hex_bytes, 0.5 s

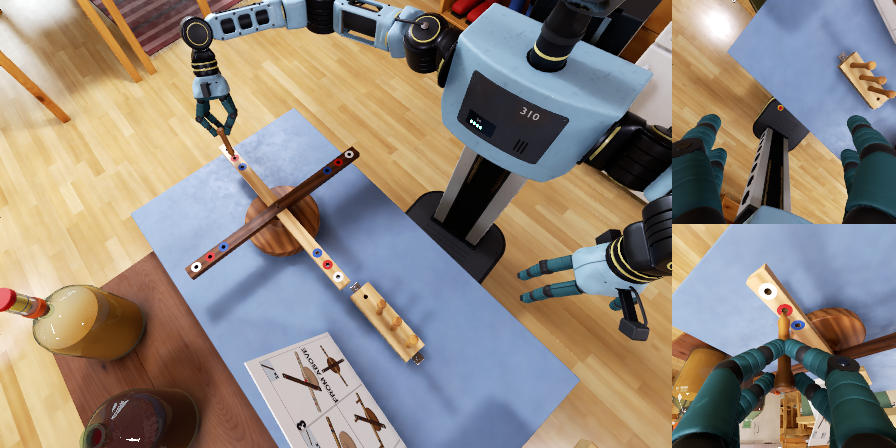R -335 712 619, 4 87 -50, 100 0 8, 0, tips 19 -5 131, 19 6 131, -19 16 131, -19 -15 131. L 340 568 145, 0 100 0, -99 0 10, 112, tips 19 66 131, 19 -66 131, -19 -66 131, -19 66 131. Base. Camera 910, -5 90 43, 100 5 0

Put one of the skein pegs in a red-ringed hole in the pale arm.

8628118B2800800800FF6800800800800800800800800800800800800800800800800800800000800800800800800800800800800800800800800800800
